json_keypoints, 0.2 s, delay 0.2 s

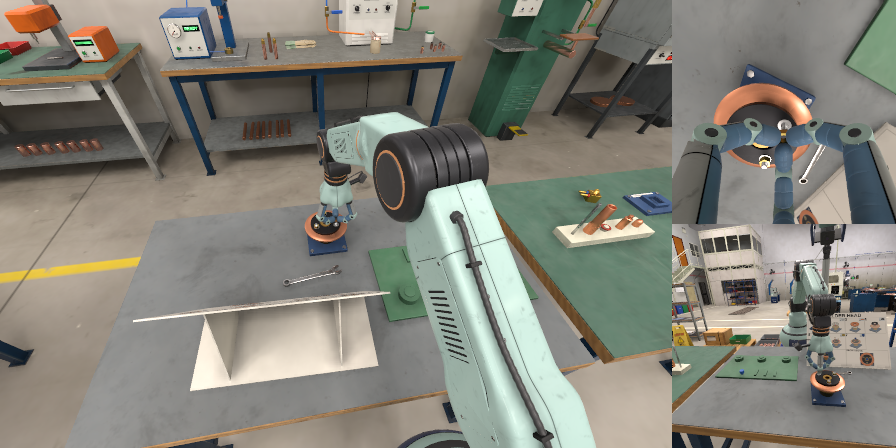R 610 90 965, 1 0 -100, -100 10 -1, 8, tips 0 -12 132, 10 6 132, -10 6 132. Base. Camera 49 195 1551, 67 -13 -73, -18 -98 0
{"arm": {"points": [608.7, 90.6, 1085.4, 623.4, 88.8, 965.5, 596.0, 91.5, 965.3], "thumb": [0.0, -12.2, 132.0], "index": [9.9, 5.5, 132.1], "middle": [-10.4, 5.6, 131.9]}, "base": [0.0, 0.0, 0.000]}

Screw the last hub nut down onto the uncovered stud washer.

{"arm": {"points": [608.6, 90.5, 1078.3, 619.7, 89.1, 958.4, 599.8, 91.1, 958.3], "thumb": [0.0, -9.6, 130.3], "index": [5.9, 3.5, 128.9], "middle": [-5.5, 2.8, 128.6]}, "base": [0.1, 0.0, 0.000]}
